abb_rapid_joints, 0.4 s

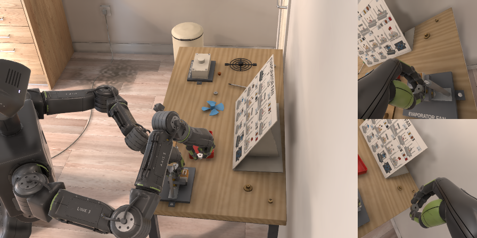R joints 89 47 -60 97 67 -91 39, 553 -236 1147, 0 0 -100, 100 8 0, 11, tips 14 35 125, 24 61 125, 6 61 125, -10 43 56, -22 42 51. L joints 77 2 -84 90 40 -90 82, 495 -105 955, 0 0 -100, -100 5 0, 12, tips 14 -34 124, 24 -61 125, 6 -61 125, -10 -41 64, -21 -39 59. Torso joints 436. Base. Camera 192 -1201 2193, 23 72 -65, 93 -35 -7
T_ROB_R: MoveAbsJ [88.9,47.0,-59.7,96.9,67.4,-91.2,38.6], vmax, fine, tool0;
T_ROB_R: g_MoveTo 11.1;
T_ROB_R: Set_thumb [14.1,34.6,124.5];
T_ROB_R: Set_index [23.5,60.9,125.2];
T_ROB_R: Set_middle [5.7,60.5,125.0];
T_ROB_R: Set_ring [-9.9,43.3,55.5];
T_ROB_R: Set_little [-22.0,42.2,50.8];
T_ROB_L: MoveAbsJ [77.3,2.0,-83.7,89.7,40.3,-90.1,81.5], vmax, fine, tool0;
T_ROB_L: g_MoveTo 11.9;
T_ROB_L: Set_thumb [14.0,-34.0,124.3];
T_ROB_L: Set_index [23.6,-61.2,125.1];
T_ROB_L: Set_middle [6.4,-60.6,124.8];
T_ROB_L: Set_ring [-9.8,-40.5,64.3];
T_ROB_L: Set_little [-21.2,-38.9,58.5];
Set_torso [435.9];
Set_base [0.0,0.0,0.0];

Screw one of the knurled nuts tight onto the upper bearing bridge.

T_ROB_R: MoveAbsJ [88.8,47.2,-59.6,96.9,67.4,-91.1,38.5], vmax, fine, tool0;
T_ROB_R: g_MoveTo 0.0;
T_ROB_R: Set_thumb [14.7,44.6,121.6];
T_ROB_R: Set_index [22.4,55.2,123.4];
T_ROB_R: Set_middle [5.7,56.5,123.5];
T_ROB_R: Set_ring [-10.0,43.5,55.4];
T_ROB_R: Set_little [-21.6,42.3,50.8];
T_ROB_L: MoveAbsJ [78.0,12.1,-82.3,89.0,61.3,-61.3,28.3], vmax, fine, tool0;
T_ROB_L: g_MoveTo 0.0;
T_ROB_L: Set_thumb [16.8,-51.7,118.1];
T_ROB_L: Set_index [22.9,-53.6,122.6];
T_ROB_L: Set_middle [5.4,-52.3,121.5];
T_ROB_L: Set_ring [-9.8,-40.4,60.3];
T_ROB_L: Set_little [-20.3,-39.5,54.6];
Set_base [0.1,0.1,0.0];
